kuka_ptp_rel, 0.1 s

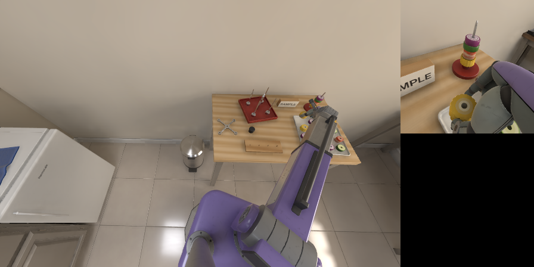R joints 20 82 186 10 -38 25, 822 -220 75, 29 33 -90, 75 -66 0, 20, tips 15 18 122, 15 73 123, 7 33 76, -8 29 69, -17 31 61. Torso joints 706. Base. Camera 20 195 811, 49 19 -85, 36 -93 0

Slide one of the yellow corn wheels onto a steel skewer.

PTP_REL {A1 -2.04, A2 1.16, A3 -1.5, A4 -3.91, A5 -1.03, A6 5.54}
GRIP(4.9)
